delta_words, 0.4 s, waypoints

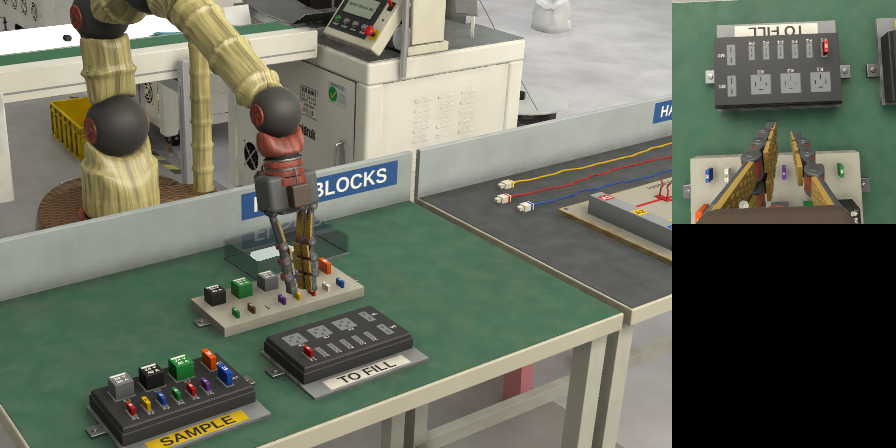R -45 762 1520, 14 97 -21, -83 0 -56, 17. Base. Camera 848, 1 40 92, 100 -2 0

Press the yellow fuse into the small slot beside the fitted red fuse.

R left 7 down 30 away 66 tipaway 0 B500501500
